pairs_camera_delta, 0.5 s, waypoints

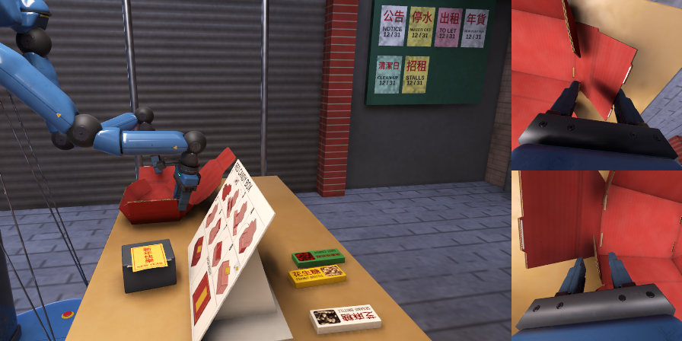R -257 109 1245, -29 88 38, -47 -48 74, 44. L -403 -7 1535, 21 95 23, -20 -19 96, 64. Base. Camera 502, 1 -97 -26

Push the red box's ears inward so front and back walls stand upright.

R: position x=-1 y=+4 z=+1 rotation rx=-0.1 ry=+0.0 rz=+0.0 grip=-44 | L: position x=+0 y=+0 z=+0 | base forward=+0 left=+0 turn_left=+0.0
